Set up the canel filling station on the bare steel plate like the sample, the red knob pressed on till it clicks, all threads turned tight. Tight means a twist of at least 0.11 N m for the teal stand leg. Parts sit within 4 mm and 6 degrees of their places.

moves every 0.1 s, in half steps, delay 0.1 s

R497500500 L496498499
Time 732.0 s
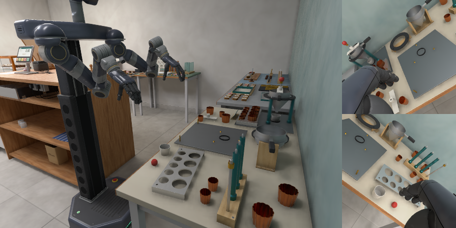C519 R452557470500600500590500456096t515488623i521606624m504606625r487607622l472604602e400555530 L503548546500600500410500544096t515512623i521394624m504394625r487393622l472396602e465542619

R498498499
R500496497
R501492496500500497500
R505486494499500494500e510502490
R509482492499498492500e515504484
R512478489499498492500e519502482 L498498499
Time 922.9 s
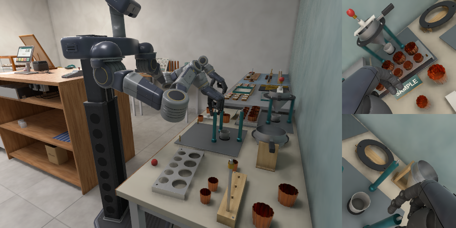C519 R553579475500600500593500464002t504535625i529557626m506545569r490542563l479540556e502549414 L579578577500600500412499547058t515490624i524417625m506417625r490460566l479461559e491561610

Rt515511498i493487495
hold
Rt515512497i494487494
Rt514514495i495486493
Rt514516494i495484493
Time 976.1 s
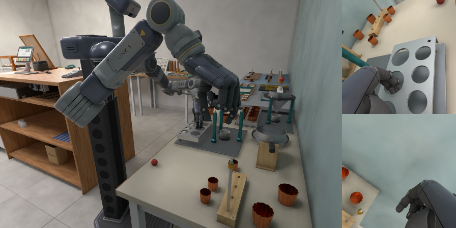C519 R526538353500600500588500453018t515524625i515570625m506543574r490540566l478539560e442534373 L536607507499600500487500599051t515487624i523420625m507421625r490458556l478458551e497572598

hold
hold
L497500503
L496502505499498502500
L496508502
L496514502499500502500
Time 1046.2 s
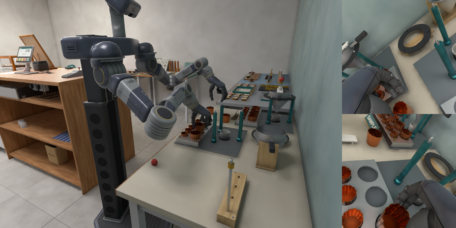C519 R538602493493599514597504522045t515516624i524576625m506576626r490543556l478542550e490562405 L570579539499600501412499547044t515482624i524424626m507424625r490460566l478461559e501564602

R496522499t501510499i499494500m500495499
R497514497t500503500i500498500m500498500
Rt500499500i500501500m500501500
Rt500498500i500502500m500502500
Rt500497500i500504500m500504500
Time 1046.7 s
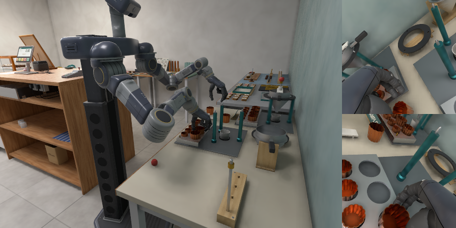C519 R538607493493599514597504522047t515514625i525577626m506576626r490543556l478542550e488564406 L570579539499600501412499547044t515482624i524424626m507424625r490460566l478461559e501564602

Rt500496500i500505500m500505500
R497498500t500495500i500507500m500507500r500498504l500499504
Rt500497500i499505500r500499504l500499503
Rr500498507l501498505
Rl500499502
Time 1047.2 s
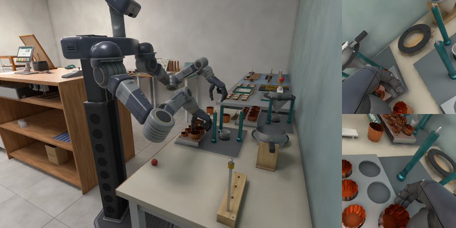C519 R538607493493599514597504522061t515509625i524584626m506584626r490541559l478541553e488564406 L570579539499600501412499547044t515482624i524424626m507424625r490460566l478461559e501564602

Rr500500503l500500502
Rr500500502l500500502
Rr500500502
hold
Rr500500502l500500502
R498496499 L497500500t500505500i500496499m500496500
R498482499e510486498 L497506516t500512500i500489499m500489500
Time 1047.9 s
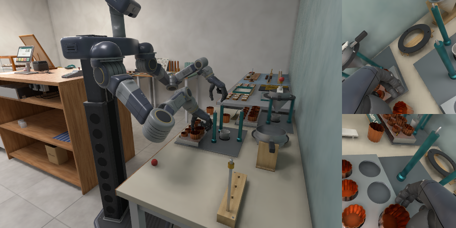C519 R538607493493599514597504522062t515508625i524585626m506585626r490540566l478540558e488564406 L570579539499600501412499547044t515482624i524423626m507424625r490460566l478461559e501564602

R497464497l501500501 L497514536i500490500
R488446493l501499501 L497524562500498500500
R479434485 L497534580
R471430469498502499500e497470475 L496538592498498499500
R467432448498504499500e484466459 L495540599
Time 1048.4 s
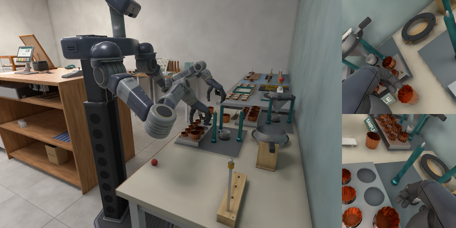C519 R535594491493599514598503522062t515508625i524585626m506585626r490540567l479539560e490560404 L570586554499600500411499546066t515494624i524413626m507413625r490460566l479461559e492568605

R472452421496504499500 L497542600
R478474403493506499500 L498542598501498498500e454508506
R482484398494508498500 L497538593
R482488398494508498500 L498534583500498500500
R482488398494506498500e409488447 L498526563500498500500
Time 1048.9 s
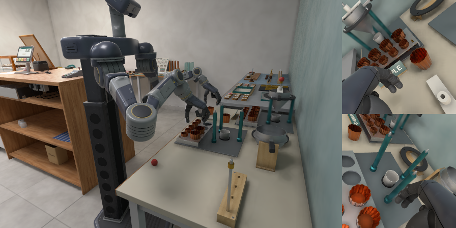C519 R529584467496599510599502516062t515508625i524585626m506585626r490540567l479539560e477554389 L570597581500600500411500545066t515494624i524413626m507413625r490460566l479461559e477573606

R482486398494506498500e407482453 L497516542
R483488397493508499500e406484463 L496506520
R485488398494508498500e405490475 L498500506
R482486398494508498500e405486480
R482486401494506498500
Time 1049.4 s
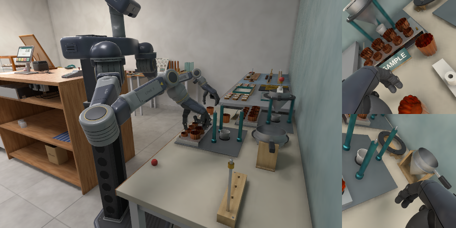C519 R524581439499600505600501509062t515508625i524585626m506585626r490540567l479539560e450551378 L570600589500600500410500544066t515494624i524413626m507413625r490460566l479461559e474573607

R484488408494506498500
R488490419496506499500
R491492438496506499500
R491494460
R495498481
